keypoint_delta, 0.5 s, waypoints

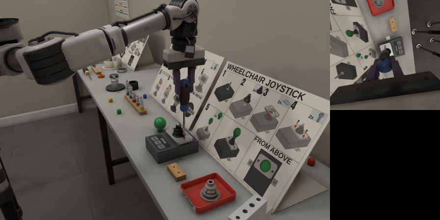R 45 308 785, 0 100 0, -94 0 -35, 31. Base. Camera 541, -2 43 90, 100 4 0

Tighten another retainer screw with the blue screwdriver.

R497502500486500455519500547 B500500500
